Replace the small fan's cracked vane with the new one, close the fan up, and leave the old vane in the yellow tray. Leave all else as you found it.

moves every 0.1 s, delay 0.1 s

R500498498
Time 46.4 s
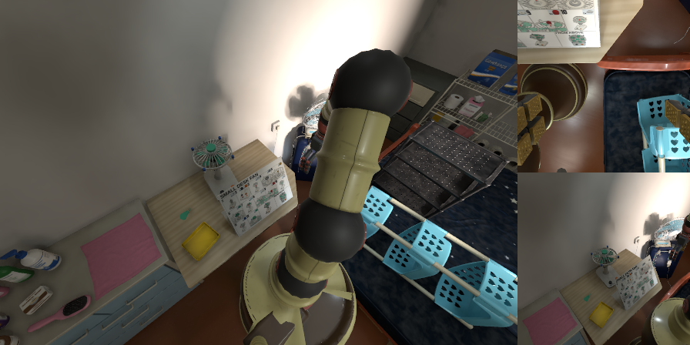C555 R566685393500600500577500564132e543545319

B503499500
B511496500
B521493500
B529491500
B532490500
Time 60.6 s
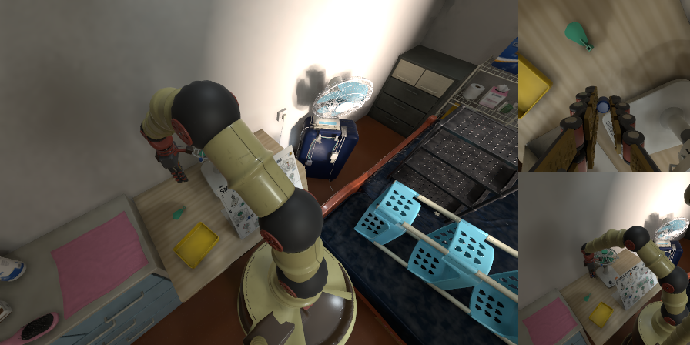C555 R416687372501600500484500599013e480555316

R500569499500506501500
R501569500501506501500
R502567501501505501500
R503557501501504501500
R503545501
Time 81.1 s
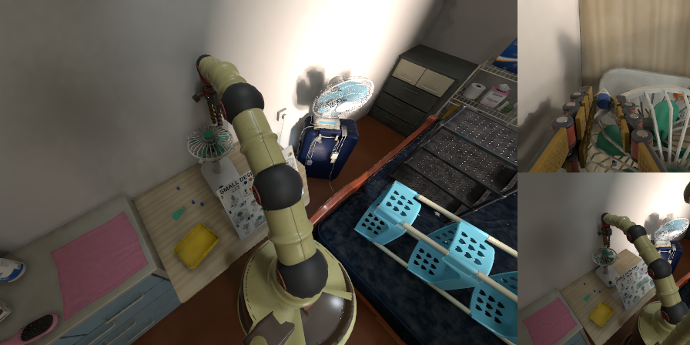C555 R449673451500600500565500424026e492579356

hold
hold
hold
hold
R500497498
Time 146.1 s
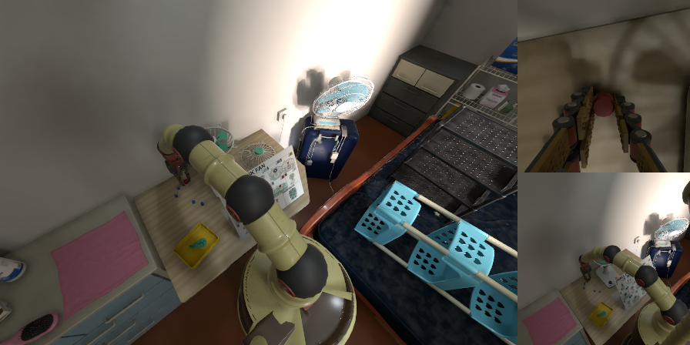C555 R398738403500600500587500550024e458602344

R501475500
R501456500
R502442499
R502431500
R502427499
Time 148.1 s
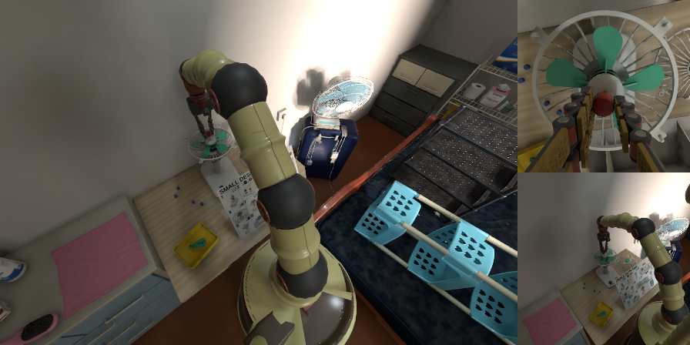C555 R442664422499600499587501550024e493558336

hold
hold
hold
hold
hold
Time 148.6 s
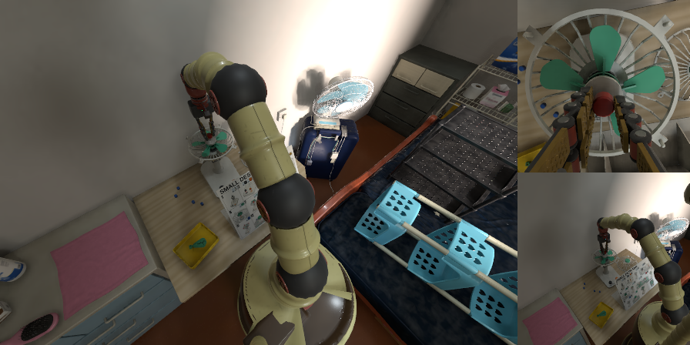C555 R443666422500600500587500550024e493558336

hold
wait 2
R500500498
R500502498
R500504498
R501503498
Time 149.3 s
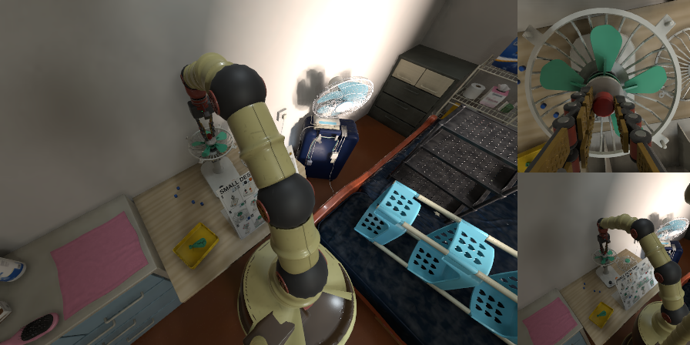C555 R442667422500600500587500550024e492558336

R501503499
R501502499
R501502499
R501502499
R501502499
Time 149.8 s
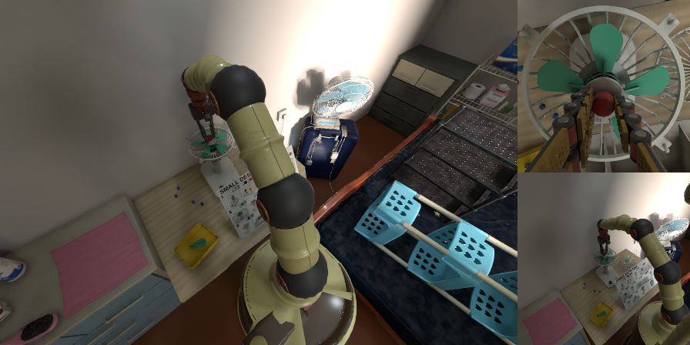C555 R442669421500600500587500550024e492559337

R501502499
R501502499
R501502499
R501504499
R500506499
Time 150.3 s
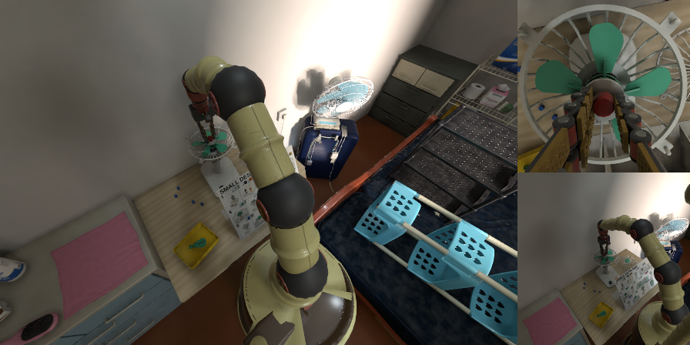C555 R442671422500600500587500550024e492559337

R500506499500500500511
R501503499
R501500499
R501499499
hold
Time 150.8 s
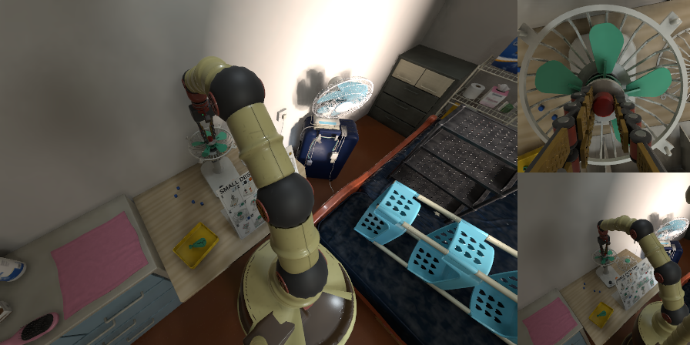C555 R442671422500600500587500550024e492560337

hold
hold
hold
hold
hold
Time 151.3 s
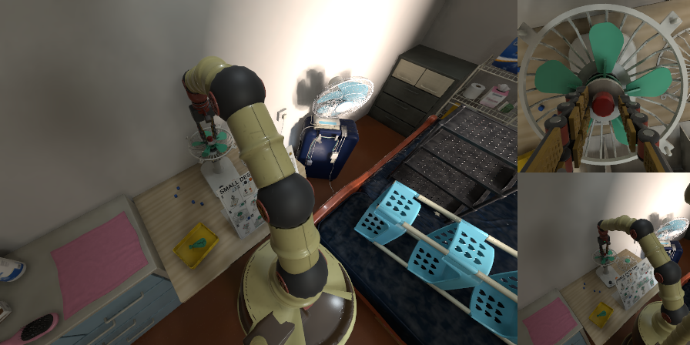C555 R442671421500600500587500550035e492559337

R501489499500500500533
R502481500
R505478502500501500500
R513485504500503500500
R527491512500507500500
R541495520500510500500
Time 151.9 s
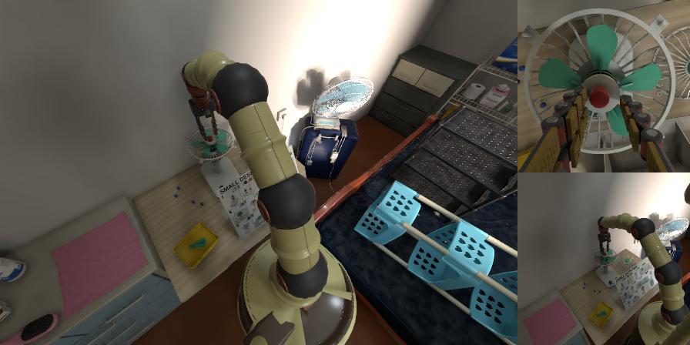C555 R444665423500600500587500548043e494557336

R554498527500513500500
R560502530500515500500
R562508531500515500500
R560516530500515500500
R557526528500515499500
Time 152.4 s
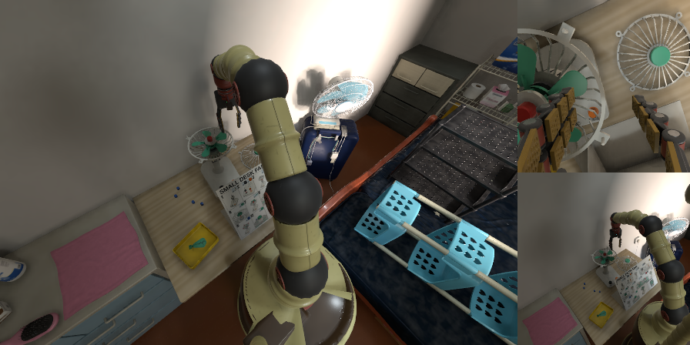C555 R470665436499600500596501528068e504559342

R552536525500515499500
R543546521501515499500
R535555517501515499500
R526561512501515499500
R519564509501515499500
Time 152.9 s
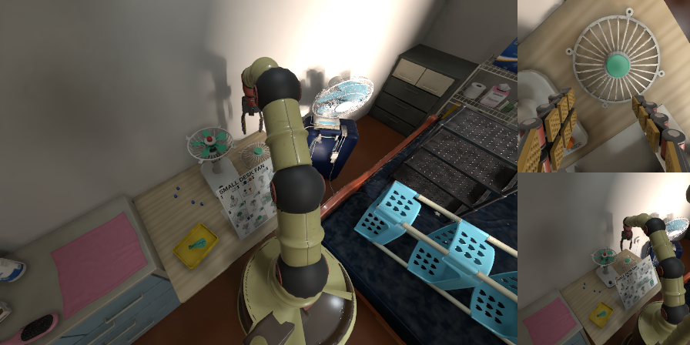C555 R494686448499600499600501501068e513570355

R511562505501514499500
R505556502502513500500
R501542500502509500500
R500528498501505500500
R499511499
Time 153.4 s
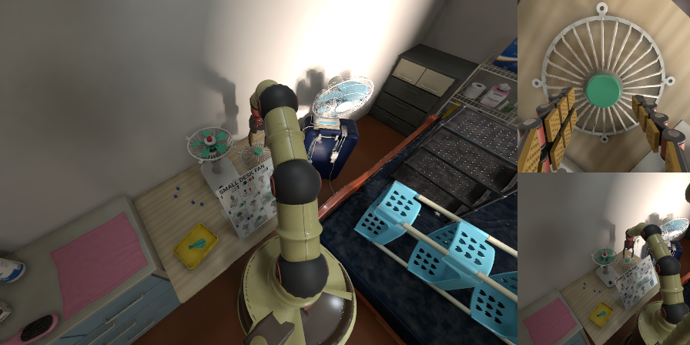C555 R501715451500600499598500478068e515586364

hold
R499498498
hold
hold
hold
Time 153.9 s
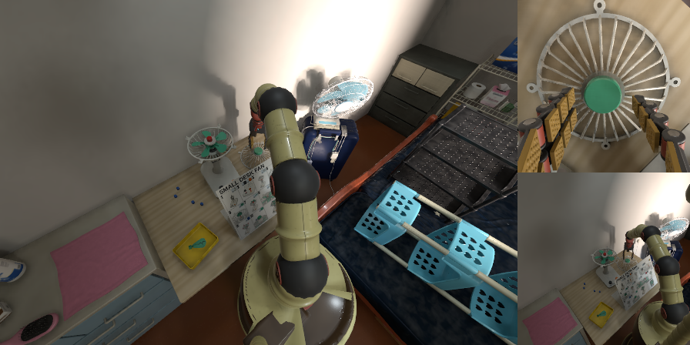C555 R500719451500600500597500477068e514588365

R499498499
R498498498
hold
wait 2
R501506499
R501514499
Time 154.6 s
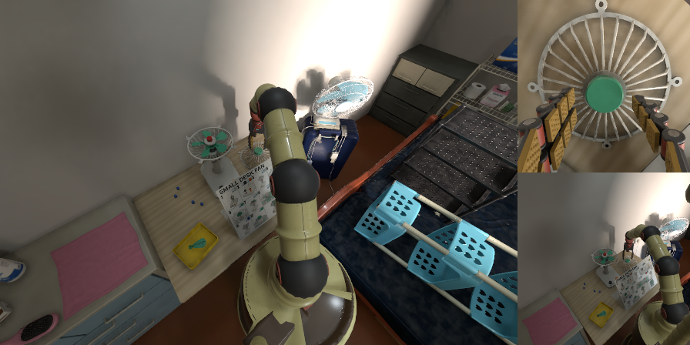C555 R500719451500600500597500477068e514588365

R501518499
R500515500501500500471
R501510498
R500505497
hold
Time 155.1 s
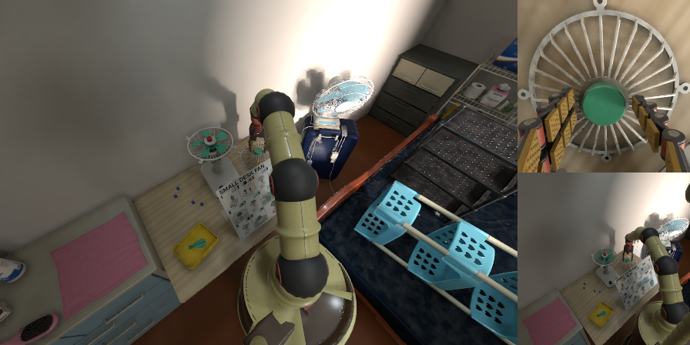C555 R500727451500600500597500477067e514593367

hold
hold
hold
hold
hold
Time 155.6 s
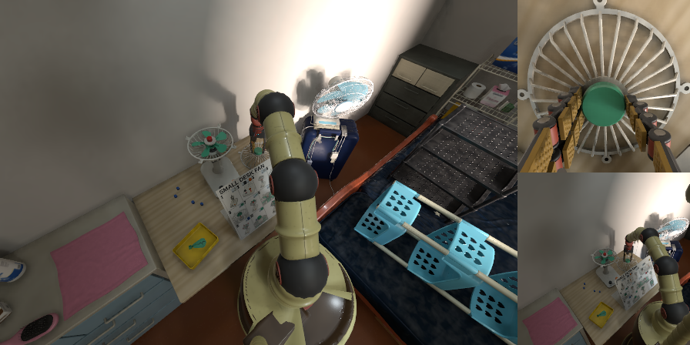C555 R500727451500600500597500477050e514593368

R500488499
R500476498
R500457499
R500444498
R500432499
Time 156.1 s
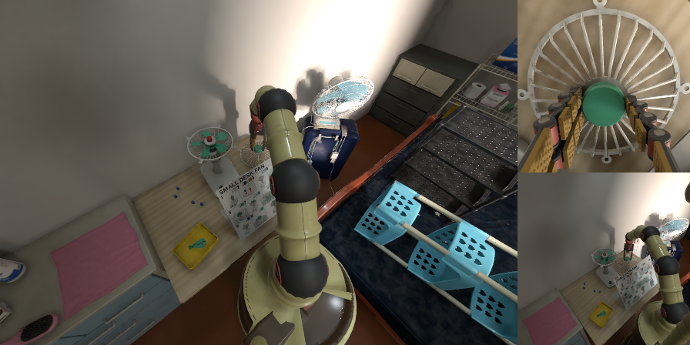C555 R500719451500600500597500477049e514588365

R500428498
R500426498
R500427498
R499427498
R495427496
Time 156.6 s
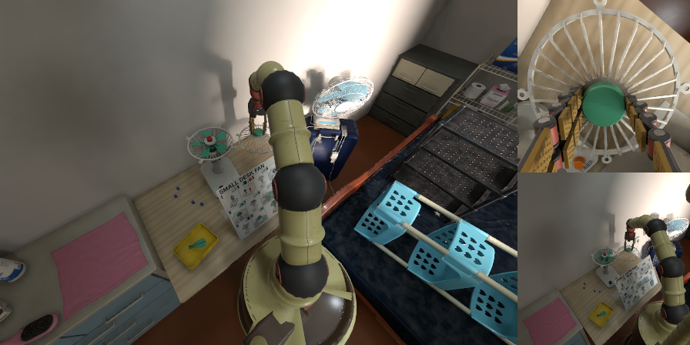C555 R500684451500600501597500477049e516570355

R485430491
R474436485
R460448478
R449461473
R441477469
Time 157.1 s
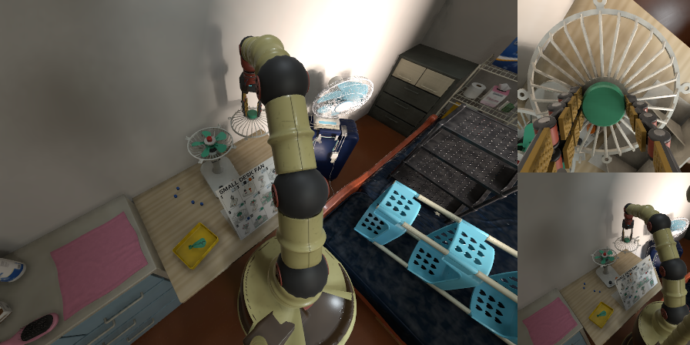C555 R490652446500600501597500477049e513558345

R438487467
R438495466
R438497467
R440500468
R445503470
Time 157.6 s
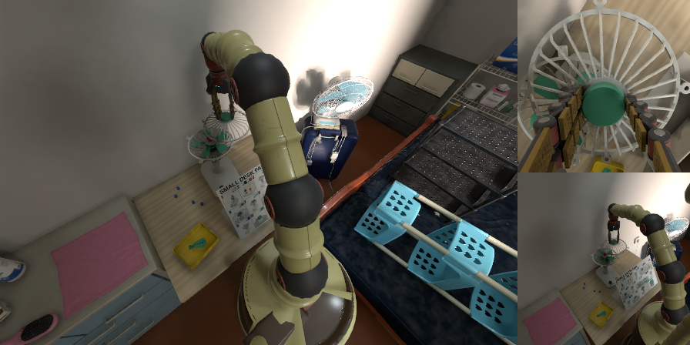C555 R460646431501600501597500477049e502553336

R459513477
R475522486
R490525494
R499521498
R502512499
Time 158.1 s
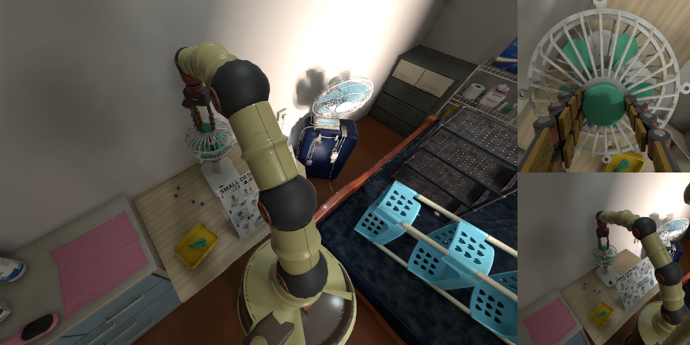C555 R442655422501600500597499477049e494555334

R502503499
hold
hold
hold
hold
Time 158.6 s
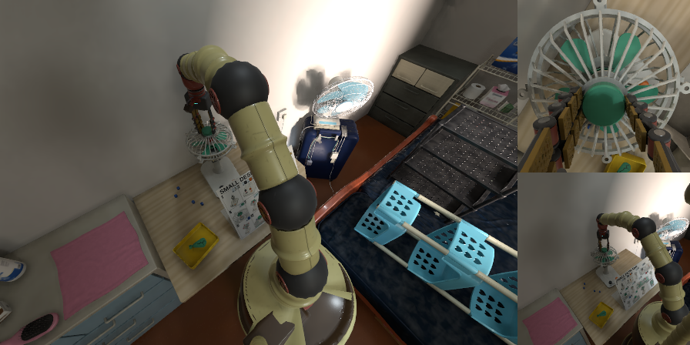C555 R442658421500600500597500477049e493556334

R502499500
hold
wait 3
R501500499500499500500
R501502499
R501504499
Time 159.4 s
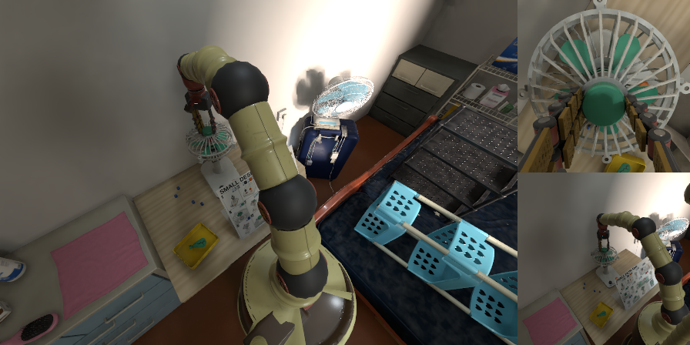C555 R442658422500600500597500477049e493556334

R501503499
R501502498
R501501498
R501502499
R501503499
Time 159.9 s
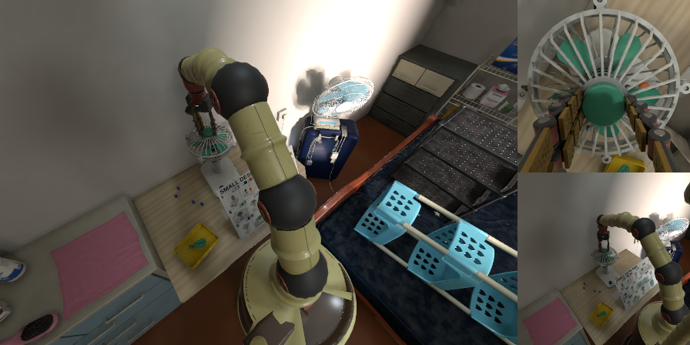C555 R442661421500600500597500477049e493557334

R501503499
R501502499
R501502499
R501502499
R501502499
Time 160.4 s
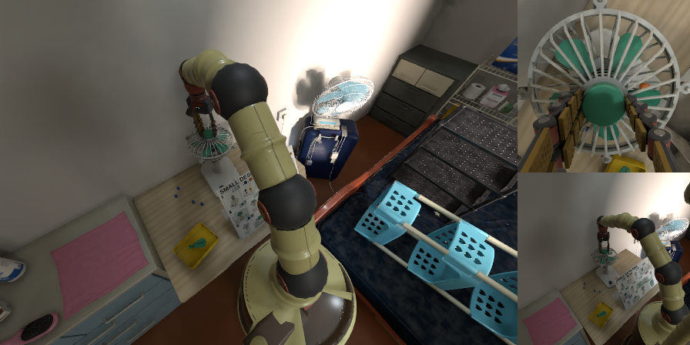C555 R442663421500600500597500477049e493557335

R501501499
hold
hold
R501500499500500500511
hold
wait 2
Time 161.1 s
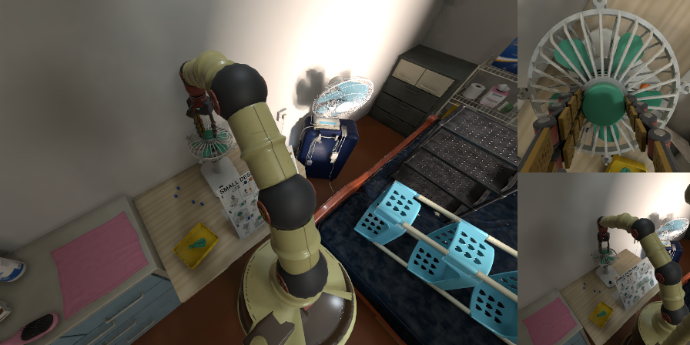C555 R442664422500600500597500477049e493558335

hold
hold
hold
hold
R500493499500500500466
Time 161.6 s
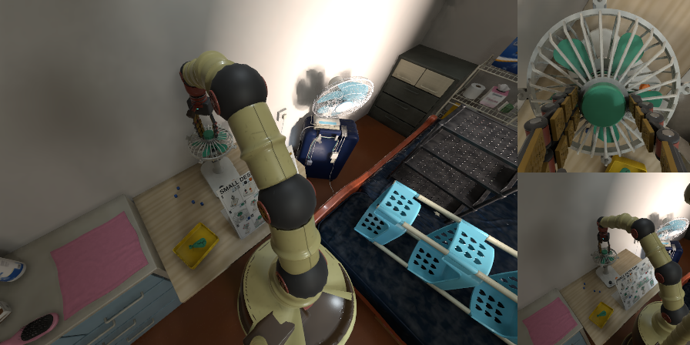C555 R442664421500600500597500477061e493558335

R500485499
R498481497
R494483493500502500500
R483489484500504500500
R468493474500506500500
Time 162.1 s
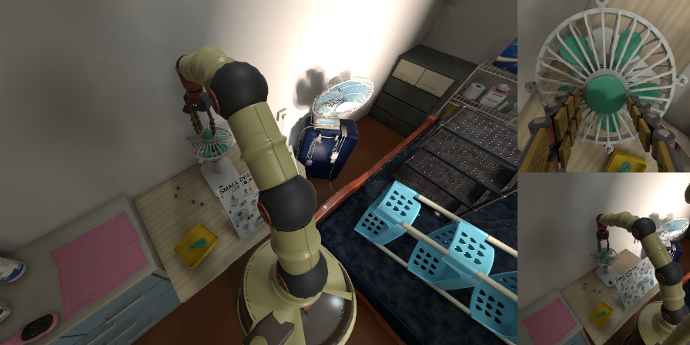C555 R440658420500600500597500476052e493556334

R456497464500508500500
R449500458500510500500
R447507456500511500500
R447515457500511500500
R451526460499511501500
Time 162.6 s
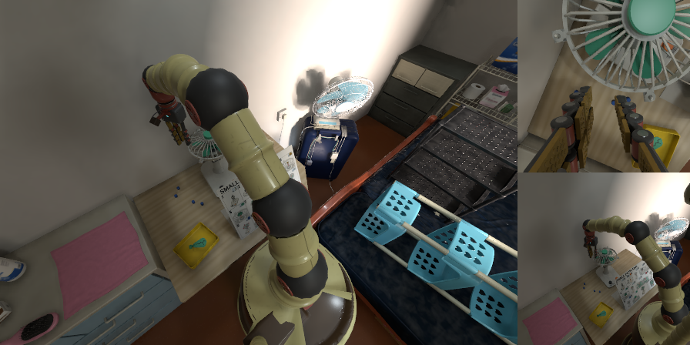C555 R417659401501600501592500460027e484555326

R455535464499511501500
R462545469500511501500
R467553474500511501500
R475560479500511501500
R481564485500511501500
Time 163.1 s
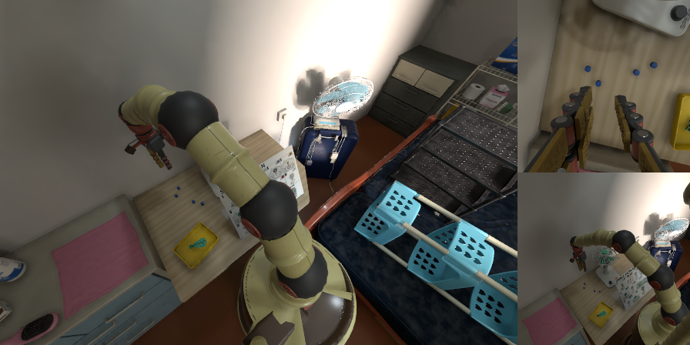C555 R396681385501600500582499443027e470564324

R487567489500511502500
R492569493500511502500
R496566496500511501500
R499562498500510501500
R501551500501508501500
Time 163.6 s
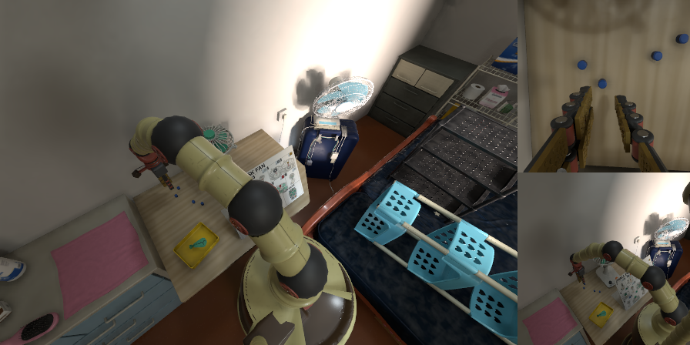C555 R390716380501600499570499428027e458581328

R502536500501505501500
R502519501
R502506501
hold
R502499500500500501500
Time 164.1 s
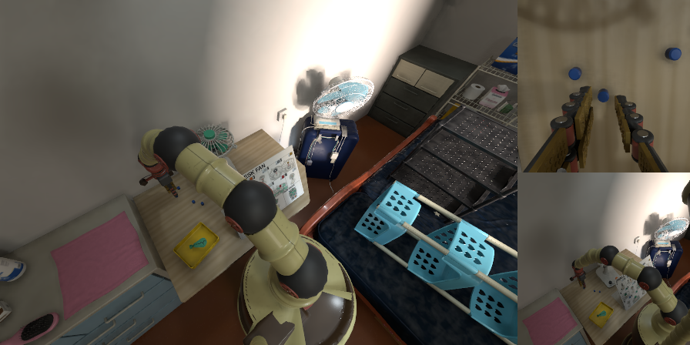C555 R390729380501600500565500424027e454591331

R501499500
hold
R501502500
R501510499
R501516499
